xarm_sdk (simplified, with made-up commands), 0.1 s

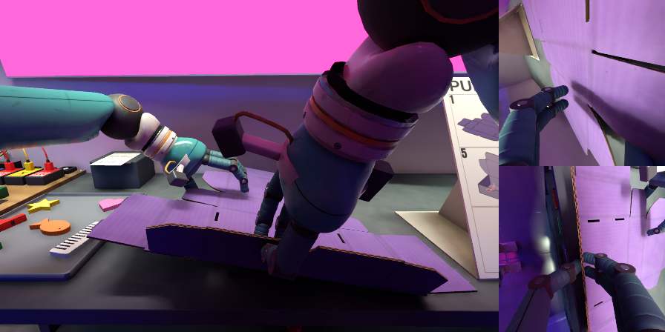R 420 -24 90, 41 26 -87, 91 -12 39, 0, tips 0 -6 144, 12 8 146, -12 8 146. L 647 33 52, 21 -73 -65, 10 68 -73, 40, tips 0 29 146, 12 -28 146, -12 -28 147. Base. Head 0 17. Camera 201 -1 245, 96 0 -30, 0 -100 0
right.set_servo_cartesian([420.4, -23.6, 90.2, 155.7, -16.8, 89.9])
right.set_gripper_position(0)
right.move_thumb(0.0, -5.8, 144.4)
right.move_index(11.5, 7.7, 145.9)
right.move_middle(-11.5, 8.5, 145.9)
left.set_servo_cartesian([647.2, 33.2, 52.3, -131.6, 12.4, -174.9])
left.set_gripper_position(269)
left.move_thumb(0.0, 29.3, 145.6)
left.move_index(11.5, -27.8, 146.5)
left.move_middle(-11.5, -27.8, 146.7)
base.move(0.0, 0.0, 0.0)
head.move(-0.1, 17.2)

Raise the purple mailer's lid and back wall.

right.set_servo_cartesian([417.9, -12.0, 71.2, 152.7, -8.8, 90.1])
right.set_gripper_position(1)
right.move_thumb(0.0, 16.6, 129.9)
right.move_index(11.5, -10.6, 136.4)
right.move_middle(-11.5, -10.6, 136.7)
left.set_servo_cartesian([647.2, 34.2, 48.3, -131.5, 12.3, -174.8])
left.set_gripper_position(267)
left.move_thumb(0.0, 28.7, 145.8)
left.move_index(11.5, -27.8, 147.1)
left.move_middle(-11.5, -28.3, 147.0)
base.move(0.0, 0.1, 0.0)
